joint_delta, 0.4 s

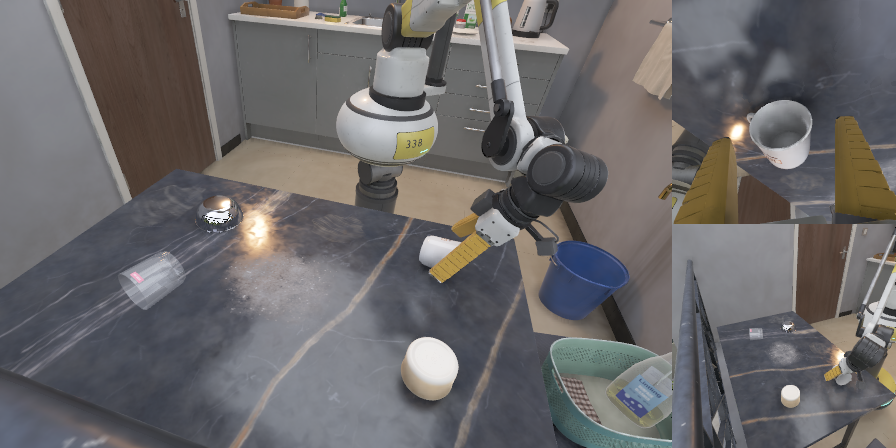R joints 18 64 136 -18 112 -53, 560 -249 759, -45 -15 -88, 50 -86 -10, 111. Torso joints 76. Camera 882 -699 1201, -68 41 -61, 48 88 5

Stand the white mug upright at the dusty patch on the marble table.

R501508508500500499460
